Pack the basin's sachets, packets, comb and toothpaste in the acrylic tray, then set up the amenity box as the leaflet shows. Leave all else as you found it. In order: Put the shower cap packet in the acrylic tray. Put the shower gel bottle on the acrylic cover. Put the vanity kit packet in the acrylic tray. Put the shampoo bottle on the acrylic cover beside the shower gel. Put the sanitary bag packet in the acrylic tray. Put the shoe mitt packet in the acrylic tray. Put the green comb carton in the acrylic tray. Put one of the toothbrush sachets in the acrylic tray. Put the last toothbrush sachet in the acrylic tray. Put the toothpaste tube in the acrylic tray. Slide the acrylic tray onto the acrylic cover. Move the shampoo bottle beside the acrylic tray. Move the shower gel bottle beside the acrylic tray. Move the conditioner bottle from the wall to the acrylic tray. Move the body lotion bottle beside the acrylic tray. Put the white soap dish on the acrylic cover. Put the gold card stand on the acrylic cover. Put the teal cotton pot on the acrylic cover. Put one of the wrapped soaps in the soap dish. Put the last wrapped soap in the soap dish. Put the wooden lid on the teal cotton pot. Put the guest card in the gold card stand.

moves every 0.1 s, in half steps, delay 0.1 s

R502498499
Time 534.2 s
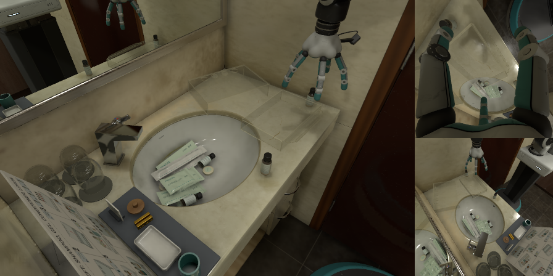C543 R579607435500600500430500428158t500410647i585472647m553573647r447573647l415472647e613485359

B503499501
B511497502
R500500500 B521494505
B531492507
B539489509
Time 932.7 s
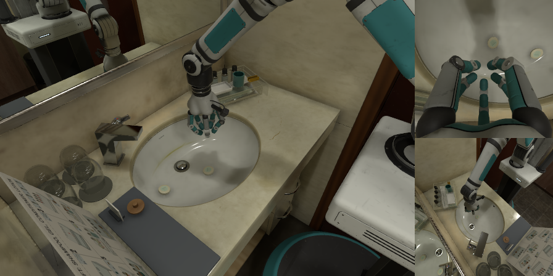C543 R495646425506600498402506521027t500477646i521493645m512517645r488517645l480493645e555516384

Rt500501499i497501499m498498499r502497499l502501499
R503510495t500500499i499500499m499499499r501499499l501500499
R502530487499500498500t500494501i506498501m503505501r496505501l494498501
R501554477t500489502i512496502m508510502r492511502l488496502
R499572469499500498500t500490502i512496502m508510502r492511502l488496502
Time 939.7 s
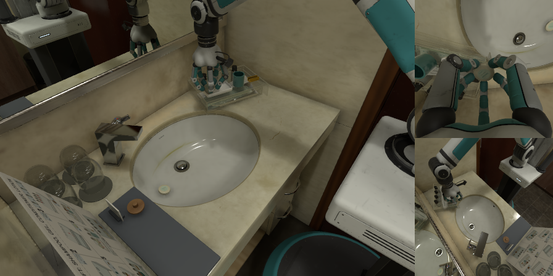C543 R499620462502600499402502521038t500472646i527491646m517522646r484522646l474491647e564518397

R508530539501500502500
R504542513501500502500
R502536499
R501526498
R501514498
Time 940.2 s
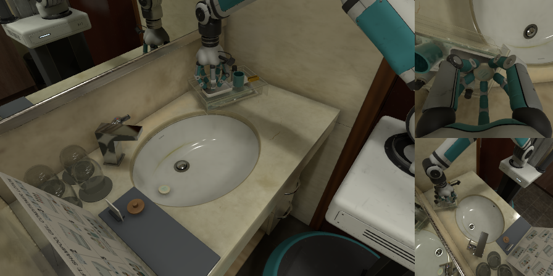C543 R500628470500600499402500521038t500472646i527491646m517522646r484522646l474491647e562523401

R502506499
hold
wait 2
Rt500502499i497501499m498497499r501498499l503500499
Rt500499500i499500500m500499500r500499500l501500500
Ri501500500m500501500r500501500l499500500
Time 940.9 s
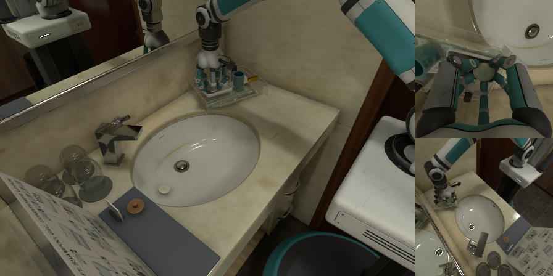C543 R500630470500600500402500521039t500472646i527491647m517522647r484522646l474491647e562524401

Rm501501500r500501500
Rt500499500i501500500r499501500l499500500
Ri501500500m501501500r499501500l499500500
Rt500496500i504499500m502503500r497503500l496499500
Rr497504500
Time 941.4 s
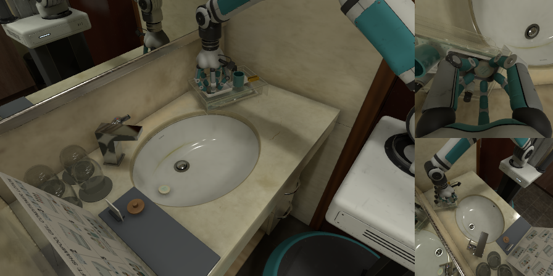C543 R500630470500600500402500521043t500470646i528490647m518524647r483523647l472491647e562524401

hold
Rm501502500
hold
hold
R502476499
R501450498
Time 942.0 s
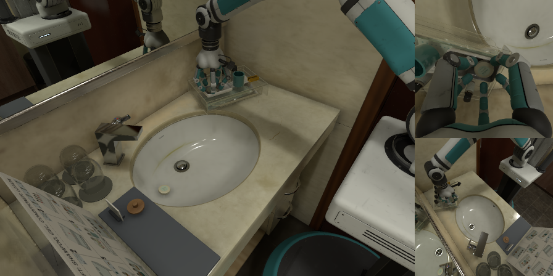C543 R500630470500600500402500521050t500467646i532489647m520527647r480527647l469490647e562524401

R494430487499494502500
R487432469497488505500
R470478440495482506500
R454532416495480506500
R446564403495480506500
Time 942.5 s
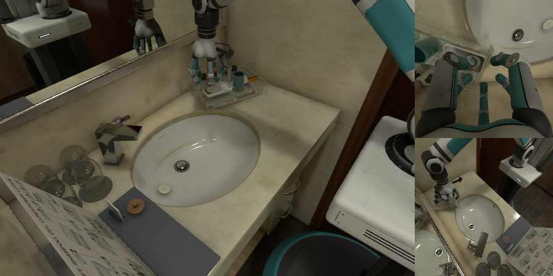C543 R495619460497600497401497511051t500467646i532489647m520527647r480527647l469490647e564517396

R448566403495482506500
R450566402494482508500
R451566404494480508500
R449566405496480507500
R448566403496482507500
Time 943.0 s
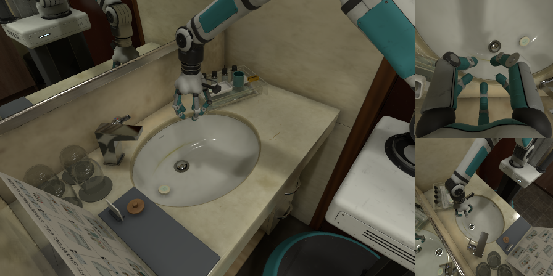C543 R480637435493599492401492493051t500467646i532489647m520527647r480527647l469490647e556519389

R448566403497482509500
R451566404497480509500
R451564406497480509500
R451564406497482509500
R454558414497484509500
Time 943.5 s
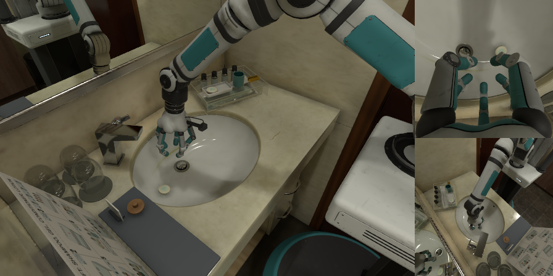C543 R464657406487598487405484475051t500467646i532489647m520527647r480527647l469490647e542529380

R461550426498486507500
R471536446497490505500
R483524463
R493510483499498502500
R499500496
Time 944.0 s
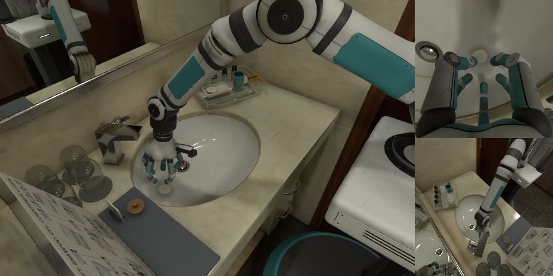C543 R457667393485598485407480468051t500467646i532489647m520527647r480527647l469490647e536535376

hold
hold
hold
R504518501
R505540503501500502500
R506560505
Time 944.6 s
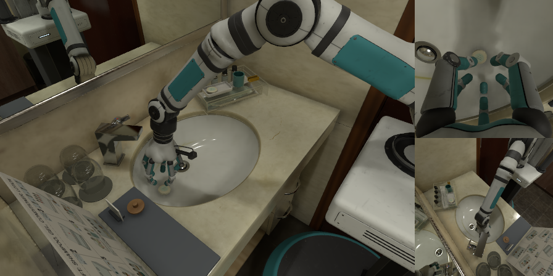C543 R457669393485598484407480468051t500467646i532489647m520527647r480527647l469490647e536536376

R503566503
R500556500501500502500
R500540500
R512520507503500495500
R527510519505500490500
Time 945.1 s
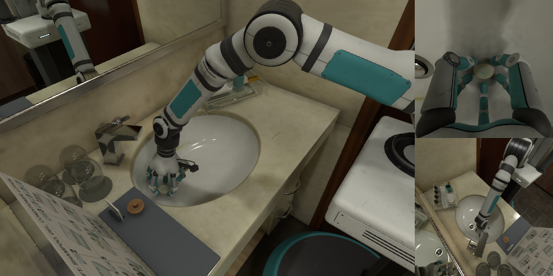C543 R457684394484598485408480468051t500467646i532489647m520527647r480527647l469490647e532547378

R533504526505500488500
R537504527504500486500
R535502527506500486500
R535504525506500486500
R527508519503500491500
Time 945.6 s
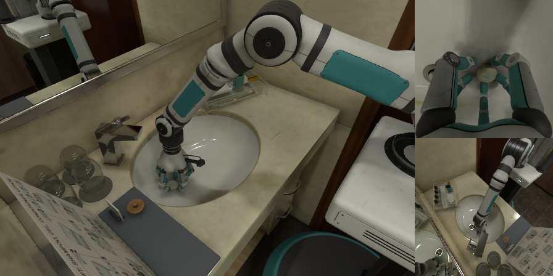C543 R467686401497599490406494467051t500467646i532489647m520527647r480527647l469490647e533548380

R518510511502500493500
R510504505
Rl498499500
Rl498498500
hold
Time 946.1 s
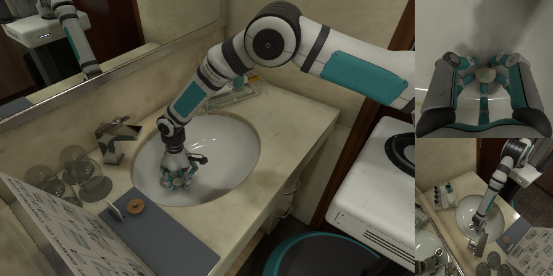C543 R469687403500600491406497467050t500467646i532490647m520527647r481527646l468490646e533549381

Rt500499501
R504504499m499500500l499499500
R504506499
Rt500498501
R502508499r499500501l500501500
Rr498500501
hold
Rt500497501
Rt500502500i497501500m498497500r501498500l503500500
Rt500506500i494502500m496494500r503495500l506501500
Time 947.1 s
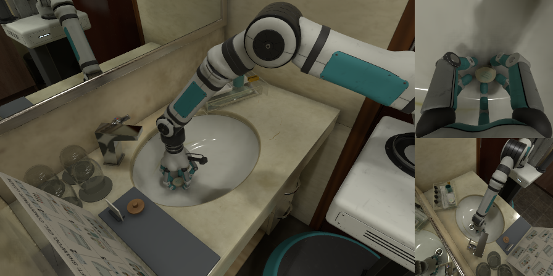C543 R469687403500600491406497467050t500467646i532490647m520527647r481527646l468490646e532549381

Rt500510500i491503500m494492500r505492500l509503500
Rt500505500i495502500m497496500r503495500l506502500
Rt500499500i499500500m500500499r499501500l504502500
Rt500503498i496501498m497496498r502497498l503501498
R505508496t500505498i493502497m495494497r504495497l505502497
Rr504494498
Ri494502498m496494498
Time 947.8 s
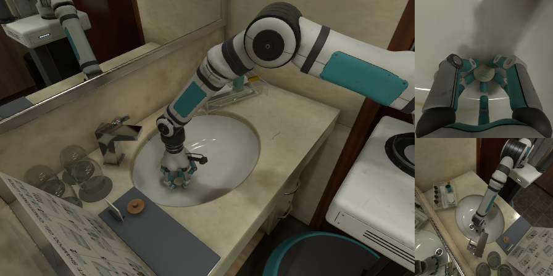C543 R469687403500600491406497467040t500473646i526491647m516523647r483523646l474492646e532549381

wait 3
Ri494502498l506502498
R503504497
R504500499
R504498499r505495498
R502494499
R502488499
R501484502
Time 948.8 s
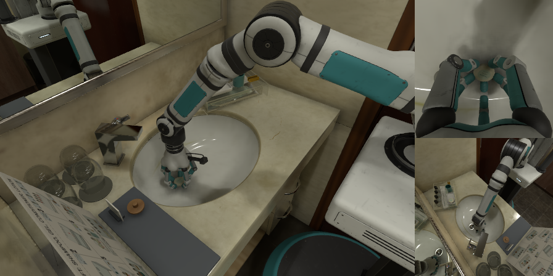C543 R469686403500600491406497467039t500473646i526492647m516522647r484523647l474492646e533549381

R502482501
R502482501
hold
hold
hold
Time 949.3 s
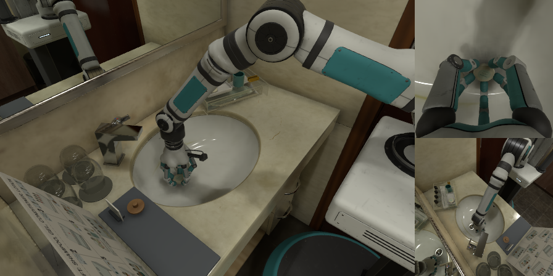C543 R469683403500600491406497467039t500473646i526492647m516522647r484523647l474492646e533546381

R501474502i493502497m495493497r504494497l505501498
R502446506
R503418510502504499500
R508404514502508499500
R513398523502512499500
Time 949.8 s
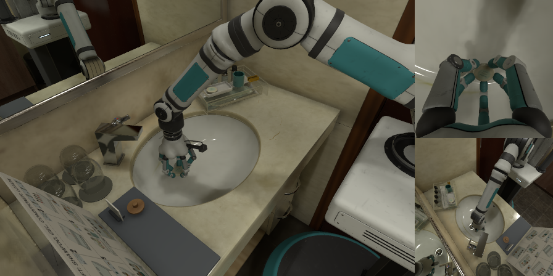C543 R469668405500600492405497470039t500473647i526491647m516522647r484522646l474491646e538535380

R520400534502512499500
R525404543502512499500
R531406547501512498500
R535414556501512498500
R540424565502512499500
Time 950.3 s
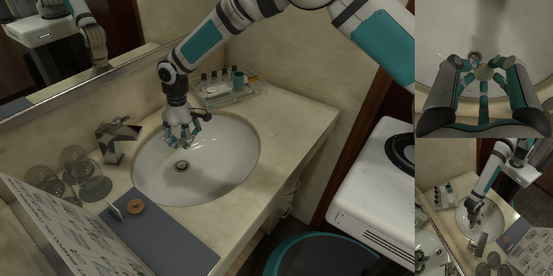C543 R475645415500600494402498480039t500473647i526491647m516522647r484522646l474491646e547523380

R547438574502512499500
R550446579502512499500m496494497r505496497l505502498
R552456585503512497500
R553462587503512497500
R553464587502512499500
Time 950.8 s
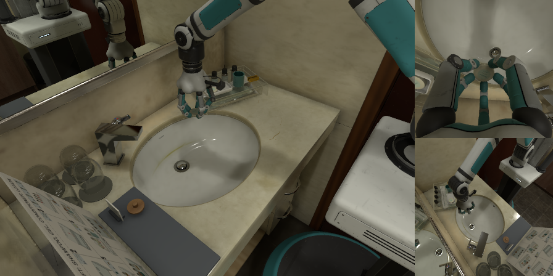C543 R489630438500600496400500492039t500473647i526491647m516522647r484523646l474491646e559515387

R555464588502512499500
R555464588504512499500
R555464586504512499500
R555464586502514499500
R555470586502514499500
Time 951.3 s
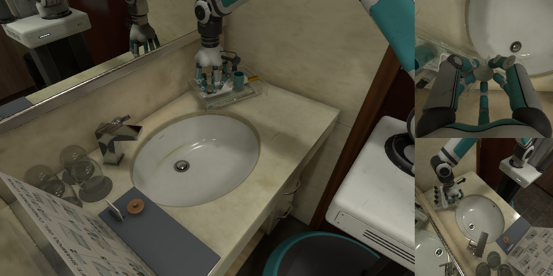C543 R502621459500600498400500502039t500473647i526491647m516522647r484523646l474492646e565514393

R549494579504512501500
R540520565504510501500
R523538537502508499500
R510544512502506499500
R502538499
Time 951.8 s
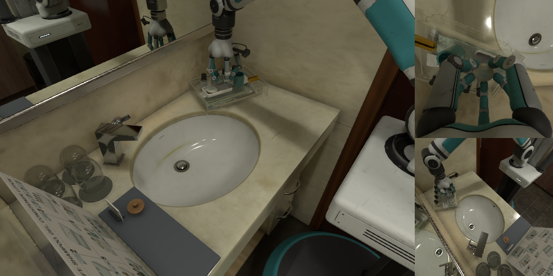C543 R511625475500600499401500512039t500473647i526491647m516522647r484523646l474492646e568519402

R501528498
R501514498
R501504498
hold
hold
R502498499
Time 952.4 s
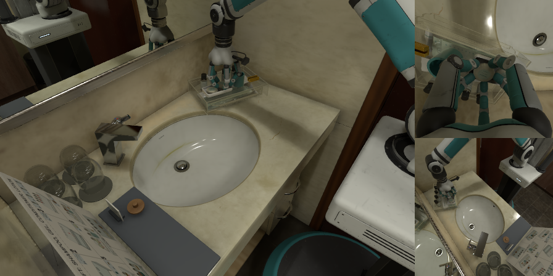C543 R511630475500600500401500512039t500473647i526491647m516522647r484523646l474492646e567521403

hold
Rt500504499i495502498m496496498r503496499l504501499
Rt500501499i498501499m499499499r501499499l501500499
Rt500499500i501500500m501500500r500501500l499500500
Rm501500500
Rt500499500m501500500r500501500l499500500
Rt500499500i501499500m500501500r499501500
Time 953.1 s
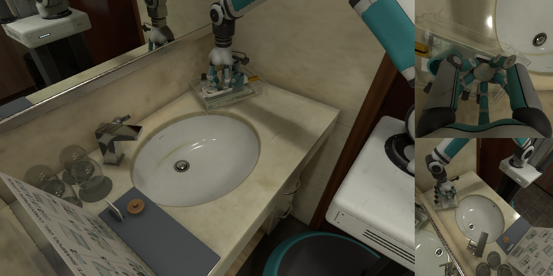C543 R511630475500600500401500512042t500471647i527491647m518523647r483524646l473491646e567521403

Rt500497500i503499500m502503500r498502500l497499500
Rt500496500i505498500m503504500r497503500l496499500
Ri504499500m502503500r498502500l496499500
Rt500498500
hold
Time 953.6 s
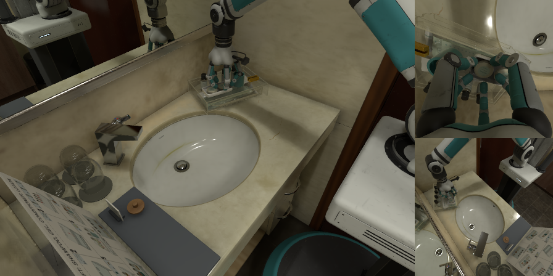C543 R511630475500600500401500512050t500467647i532490647m520527647r481526646l469490646e567521403

hold
R502474499t500504500i496501500m497496500r502498500l503501500
R501446496t500508500i492503500m495494500r504495500l507502500
R493420483500492500500t500510500i490504500m493491500r506492500l510503500
R482416461500482500500t500506500i494502499m496495499r506492500l510503500
R463444425500478500500t500506500i494502499m496495499r503496500l505502500
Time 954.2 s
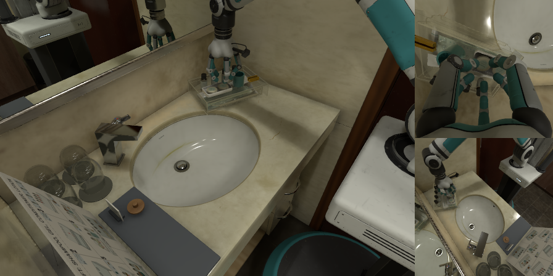C543 R510618473500600500400500509034t500475647i524492647m515520647r485521647l476492647e569515398

R447480391500476500500t500502499i497501499m498498499l501500499
R440502376500476500500t500505498i493502497m495494497r503496497l505502497
R440504374500476500500t500501500i499500500m500499500r501499500l502500500
R440506376498476501500t500501500i499500500m500499500r501499500l501500500
R440506376498474501500t500502499i497501499m498497499r502496499l503501499
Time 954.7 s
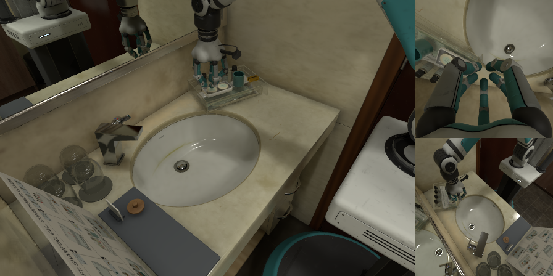C543 R497614447500600501401500489023t500480646i518494645m511515645r488516645l481494645e567508385

R441506378498474501500t500504498i495501498m497496498r503495498l504502498
R440506376498476501500t500499501i501500501m501501501r499500501l499500501
R440504376498476501500m502503502
R440504376500476500500r498503502
R441506378500476500500
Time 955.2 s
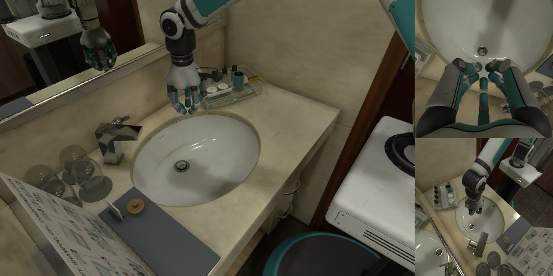C543 R479616410500600500407500464023t500480646i519494646m511515646r488515646l481494646e559506370

R441506378498476501500r500501500
R443506377498476501500
R441506378499476502500
R441506378499476502500
R443508379498476501500
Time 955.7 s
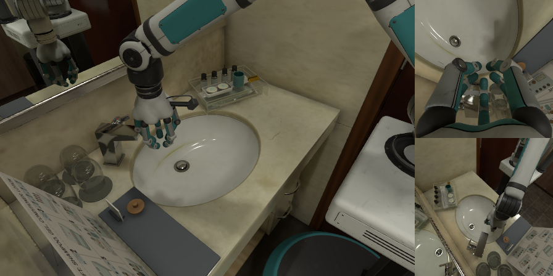C543 R463618381500600501416500446024t500479647i519494646m512516647r488516647l481494646e552509360

R446512389498476501500
R455518403498480501500
R469524432499488502500
R482524460501494502500
R492514481
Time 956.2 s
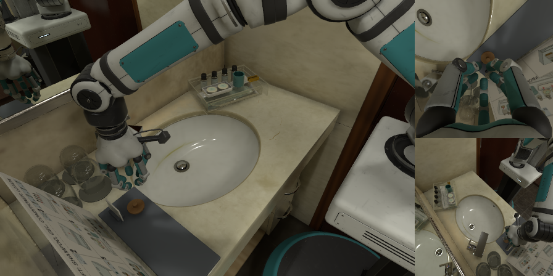C543 R450624353500600500427500431024t500479647i519494646m512516647r488517647l481494646e542519349

hold
hold
hold
hold
R502522501
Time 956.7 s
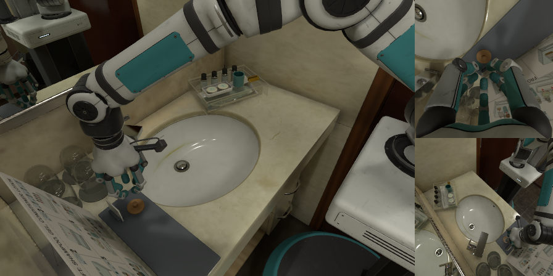C543 R449625351500600500428500431024t500479647i519494646m512516647r488517647l481494646e542519349

R502550501
R502570501
R502572499498498501500
R502558499
R502538501
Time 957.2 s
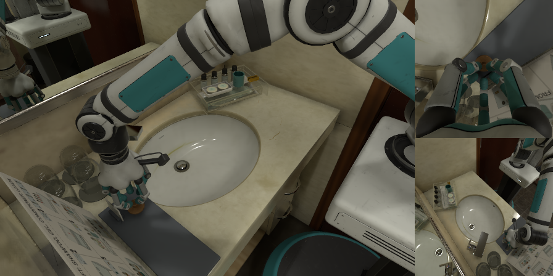C543 R449640351500600500428500430024t500479647i519494646m512516647r488517647l481494646e536526349

R502516501
hold
hold
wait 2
Rt500504500i497501500m498497500r502497500l503501500
Rt500505500i496501500m497496500r503496500l504501500
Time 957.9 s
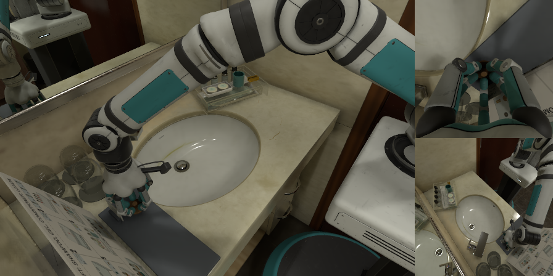C543 R448644351500600500428500430023t500480647i519494646m512516647r488516647l481494647e536527349

Rt500505500i495501500m497496500r503496500l505501500
Rt500505500i495501500m497496500r503496500l505501500
Rt500505500i495501500m497496500r503496500l505502500
Rt500505500i495502500m497496500r503496500l505502500
Rt500502498i497501498m498497498r502497498l503501498
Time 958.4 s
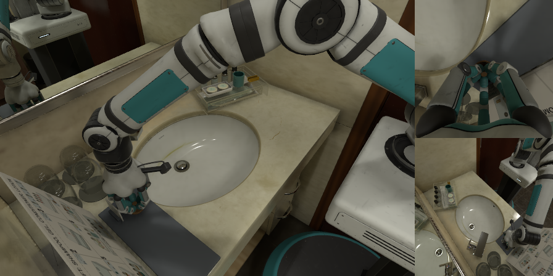C543 R448644351500600500428500430011t500487648i513496647m508511648r492511647l487496647e536527349

Rt500506495i492503494m494492493r505493494l508502494
Rt500510493i487504491m491488490r508488490l513504491
Rm491488491r508488491
Rr508489492
hold
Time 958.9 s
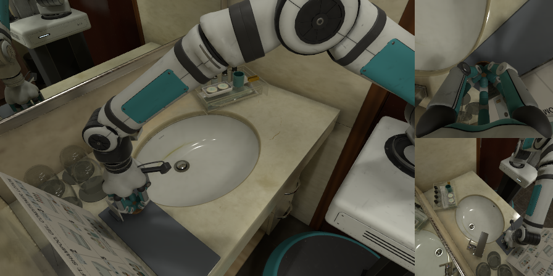C543 R448644351500600500428500430008t500488646i511496645m507510646r493510646l488496646e536527349

hold
R502474501500502500500
R505448503500506500500
R514426519500512500500
R527420542500516500500
R545434576500520500500
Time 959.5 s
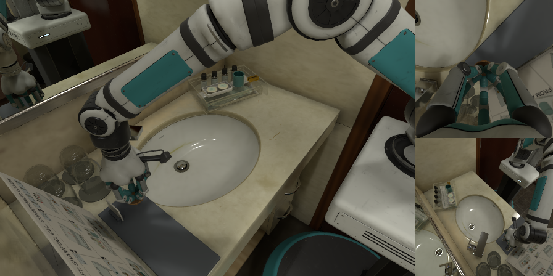C543 R451631356500600500423500436008t500488646i511496645m507510646r493510646l488496646e541520351

R561458601500522500500
R569472613500524500500
R571476614500524500500
R571476613502524499500
R569476613501524498500
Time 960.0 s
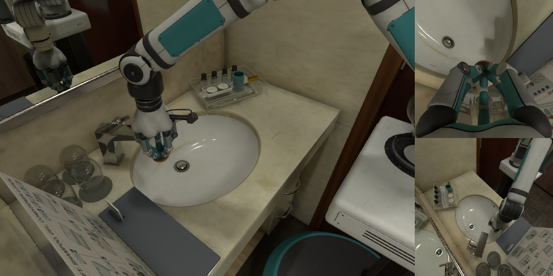C543 R466623381499600499412499452008t500488646i511496645m507510646r493510646l488496646e552510360

R569476615499524498500
R569476615500524500500
R569474615502522499500
R571476613502522499500
R569476613500524500500
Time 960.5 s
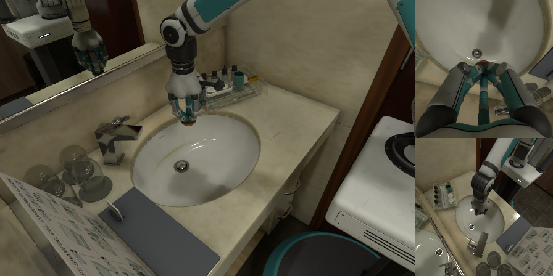C543 R486616415499600500403499474008t500488646i511496645m507510646r493510646l488496646e565504372

R569476613500524500500
R569476615502524499500
R569476615502524499500
R569476615501524498500
R571476613499522498500
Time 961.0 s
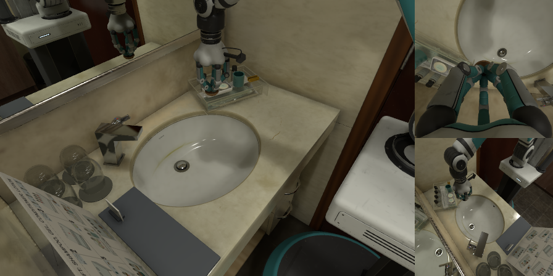C543 R504610445499600499400499496008t500488646i511496645m507510646r493510646l488496646e572504383

R569476613500522500500
R569476615502524499500
R571478614502524499500
R568486609500524500500
R552516585500522500500
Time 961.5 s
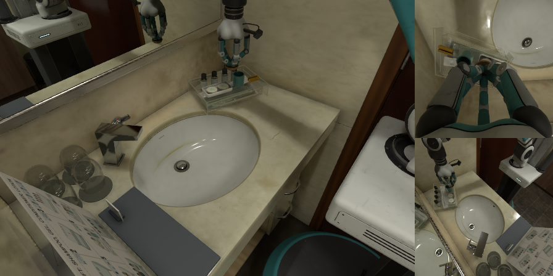C543 R522605475499600499402499518008t500488646i511496645m507510646r493510646l488496646e577509396

R535548556502518499500
R518556526502512499500
R506544507
R501524498
Rt500510495m492488492r509490493
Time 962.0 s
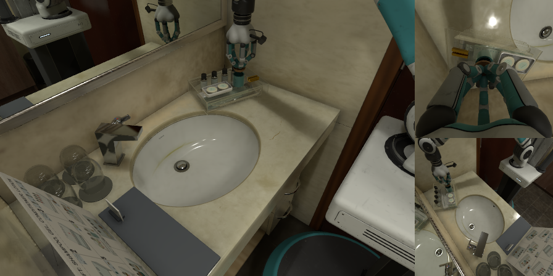C543 R527617483499600499404500527008t500488646i511496645m507510646r493510646l488496646e577515403

R499498498
hold
hold
hold
R502506499501500502500
R500512500501500504500
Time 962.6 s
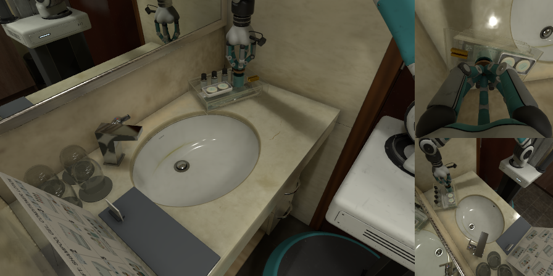C543 R527617483499600500404499527008t500488646i511496645m507510646r493510646l489496646e576515403

R500514500
R501512498
R501510498
R502508499
R502504499
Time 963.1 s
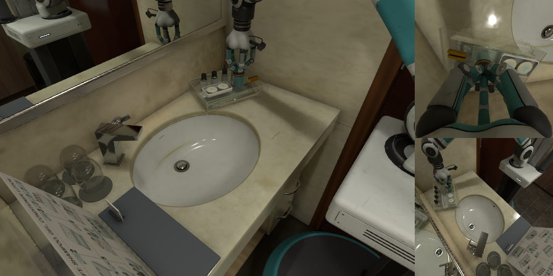C543 R527621483498600500404498527008t500488646i511496645m507510646r493510646l489496646e576516404

hold
hold
Rt500508495i491502495m494490493r506492494l509504494
Rt500503498i497501498m498497498r502497498l503501498
Rt500499500i501500500m500501500r500501500l499500500
hold
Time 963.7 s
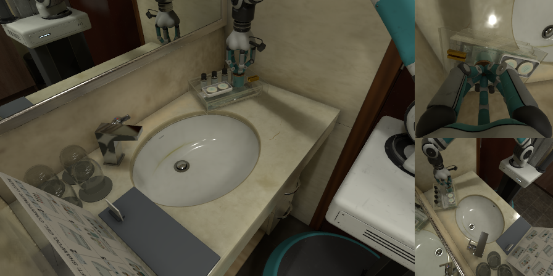C543 R527621483498600500404498527009t500488646i512496646m508510646r493510646l488496646e576516404

Rt500499500i501500500m500501500r500501500l499500500
Rt500499500m501500500r499501500
Rt500497500i503499500m502502500r498502500l497499500
Rt500493500i506498500m504506500r496505500l494498500
Rt500494500
Ri504499501l496499501
hold
